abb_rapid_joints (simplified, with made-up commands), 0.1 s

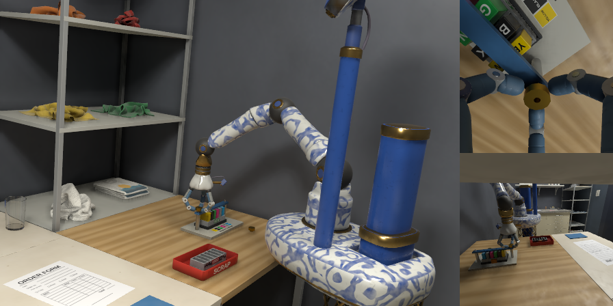R joints 11 58 41 86 -43 53 -89, 574 137 91, -1 0 -100, -67 74 1, 29, tips 0 -23 132, 19 11 132, -19 11 133. Torso joints 524. Base. Camera -920 1199 687, 77 -61 -19, -60 -79 10
MoveAbsJ [11.1,58.3,40.6,85.7,-43.5,52.9,-89.2], v10, fine, tool0;
g_MoveTo 28.9;
Set_thumb [0.0,-22.7,132.3];
Set_index [19.4,10.8,132.2];
Set_middle [-19.3,11.4,132.9];
Set_torso [523.6];
Set_base [0.0,0.0,0.0];

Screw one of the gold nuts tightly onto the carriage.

MoveAbsJ [13.8,60.5,45.7,85.8,-49.0,55.3,-115.9], v300, fine, tool0;
g_MoveTo 28.5;
Set_thumb [0.0,-22.3,132.2];
Set_index [19.5,10.8,132.1];
Set_middle [-19.4,11.5,132.9];
